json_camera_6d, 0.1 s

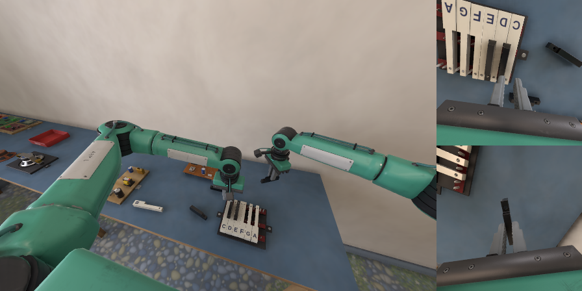R 244 138 664, 0 79 61, -26 -59 76, 11. L 40 214 601, 0 80 60, -97 -15 19, 16. Base. Camera 622, 0 -79 -61
{"right": {"position": [0.244, 0.138, 0.664], "rotation": [-0.967, 0.158, -0.201, -0.256, -0.593, 0.763], "gripper": 0.011}, "left": {"position": [0.040, 0.214, 0.601], "rotation": [-0.242, 0.587, -0.773, -0.970, -0.145, 0.194], "gripper": 0.016}, "base": [0.000, 0.000, 0.000]}

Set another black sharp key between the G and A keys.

{"right": {"position": [0.233, 0.144, 0.646], "rotation": [-1.000, -0.011, 0.012, 0.016, -0.610, 0.792], "gripper": 0.000}, "left": {"position": [0.018, 0.185, 0.627], "rotation": [-0.102, 0.600, -0.793, -0.995, -0.060, 0.082], "gripper": 0.056}, "base": [0.000, 0.000, 0.000]}
